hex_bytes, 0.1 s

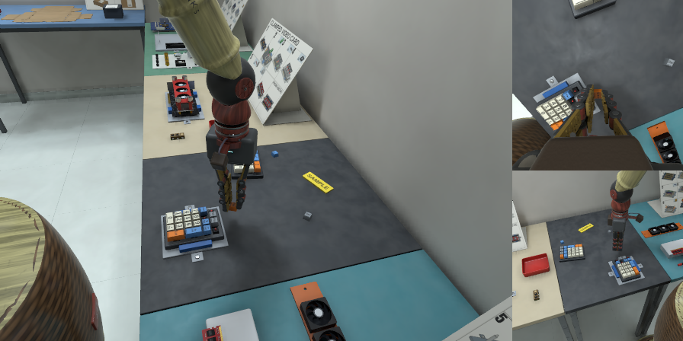R -28 477 490, 1 100 0, 99 -2 -17, 14. Camera 552, 3 62 78, 100 -5 0

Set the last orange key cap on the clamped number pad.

8287568167FE804692EC9
